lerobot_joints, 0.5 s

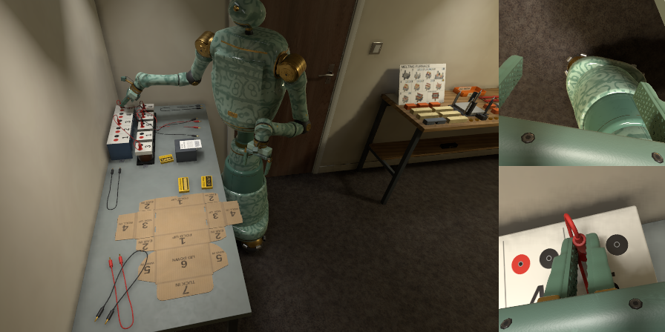R joints -19 30 45 92 45 -60 27, 283 -705 149, 50 -50 -71, -71 -71 -1, 11. L joints -14 15 -9 132 55 -127 63, 283 237 121, 19 0 -98, 0 -100 1, 110. Torso joints 479. Base. Camera 1256 755 1036, -67 -38 -64, -53 84 6
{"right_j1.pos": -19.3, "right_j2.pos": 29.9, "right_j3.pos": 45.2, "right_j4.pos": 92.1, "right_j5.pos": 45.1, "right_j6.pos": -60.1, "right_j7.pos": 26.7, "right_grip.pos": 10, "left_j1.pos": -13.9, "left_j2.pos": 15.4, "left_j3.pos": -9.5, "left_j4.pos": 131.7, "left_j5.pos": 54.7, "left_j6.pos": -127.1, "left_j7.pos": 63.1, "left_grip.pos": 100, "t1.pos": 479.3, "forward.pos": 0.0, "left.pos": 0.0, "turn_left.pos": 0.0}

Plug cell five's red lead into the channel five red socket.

{"right_j1.pos": -18.8, "right_j2.pos": 29.6, "right_j3.pos": 44.5, "right_j4.pos": 90.8, "right_j5.pos": 44.4, "right_j6.pos": -58.5, "right_j7.pos": 26.0, "right_grip.pos": 0, "left_j1.pos": -13.9, "left_j2.pos": 15.4, "left_j3.pos": -9.5, "left_j4.pos": 131.7, "left_j5.pos": 54.7, "left_j6.pos": -127.2, "left_j7.pos": 63.2, "left_grip.pos": 100, "t1.pos": 479.3, "forward.pos": 0.0, "left.pos": 0.1, "turn_left.pos": 0.0}
